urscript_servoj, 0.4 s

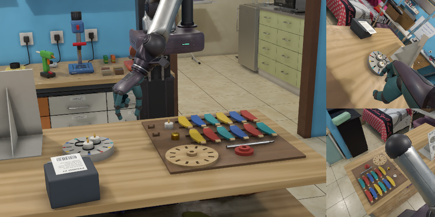R joints -9 57 -31 94 -26 16 88, 572 -215 99, 1 0 -100, 35 -94 0, 29, tips 14 17 124, 15 77 125, 7 44 74, -10 40 66, -22 39 59. Torso joints 829. Base. Camera 1966 -395 561, -93 20 -30, 21 98 -3
servoj([-0.1509, 1.0021, -0.5462, 1.6493, -0.4515, 0.2751, 1.5405])
rq_move(178)
set_thumb([0.014, 0.017, 0.124])
set_index([0.015, 0.077, 0.125])
set_middle([0.007, 0.044, 0.074])
set_ring([-0.010, 0.040, 0.066])
set_little([-0.022, 0.039, 0.059])
set_torso([0.829])
set_base([0.000, 0.000, 0.0000])

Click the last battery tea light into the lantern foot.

servoj([-0.5512, 0.9829, -0.6760, 1.9177, -0.3806, 0.2305, 1.7355])
rq_move(179)
